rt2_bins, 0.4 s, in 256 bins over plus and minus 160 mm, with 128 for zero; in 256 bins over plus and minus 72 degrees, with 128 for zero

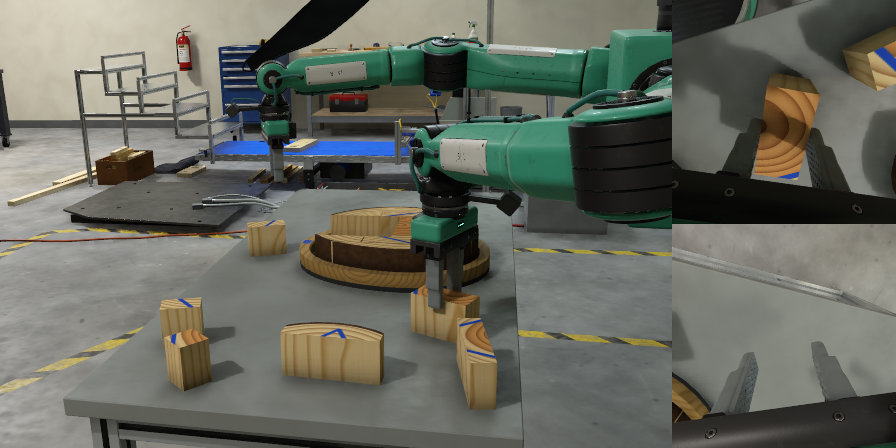R 825 -172 108, 1 -1 -100, 47 -88 1, 51. L 380 335 52, -1 0 -100, 37 93 0, 42. Camera 243 1321 441, 28 -92 -27, -96 -28 -3

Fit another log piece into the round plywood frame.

0 128 128 128 128 128 128 136 129 126 161 127 129 124 181
